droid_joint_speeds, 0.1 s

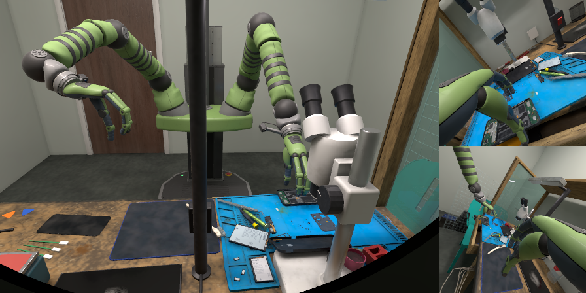R joints 2 48 -18 57 -121 -73 78, 799 -234 213, 16 39 -91, 34 84 42, 41, tips 15 13 147, 23 68 144, 6 69 144. L joints -21 51 -36 94 -15 -15 21, 813 259 44, 29 1 -96, -95 -5 -29, 91, tips 15 12 143, 23 -94 144, 6 -94 144. Torso joints 358. Camera 1431 -2 440, -92 6 -39, 6 100 1

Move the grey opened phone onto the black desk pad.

[0.00, 0.00, 0.00, 0.00, 0.00, 0.00, 0.00, 0.66, 0.000, 0.000, 0.000, 0.000, 0.000, 0.000, 0.000, 0.000, 0.000, 0.05, 0.13, 0.01, -0.03, 0.04, -0.10, 0.00, 0.23, 0.000, 0.000, 0.000, 0.000, 0.000, 0.000, 0.000, 0.000, 0.000, 0.000]
